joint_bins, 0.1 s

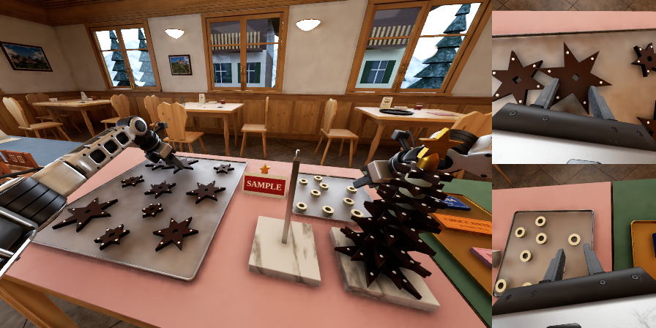R joints 119 49 -124 96 85 -43 37, 598 -239 861, 62 16 -77, 25 -97 0, 35. L joints 76 48 -53 53 77 -73 -21, 646 421 832, 52 -18 -84, -33 -94 0, 57. Torso joints 229. Base. Camera 130 19 1132, 87 19 -45, 21 -98 0

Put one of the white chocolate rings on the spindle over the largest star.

128 128 128 128 128 128 128 82 135 128 130 131 129 118 128 110 128 128 128 128
